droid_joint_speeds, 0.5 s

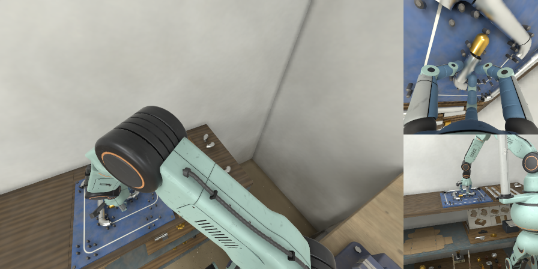R joints -40 42 97 -39 25 72, 463 346 842, 31 2 -95, 95 0 31, 21, tips 0 -24 145, 11 11 143, -12 11 143. Torso joints 276. Base. Camera 45 174 1528, 63 -32 -71, -45 -89 0

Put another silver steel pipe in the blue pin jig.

[-0.01, 0.04, -0.03, -0.06, 0.02, 0.06, 0.95, 0.000, -0.012, 0.006, 0.014, 0.010, 0.008, -0.014, 0.009, 0.007, 0.000, 0.000, 0.000, 0.000]
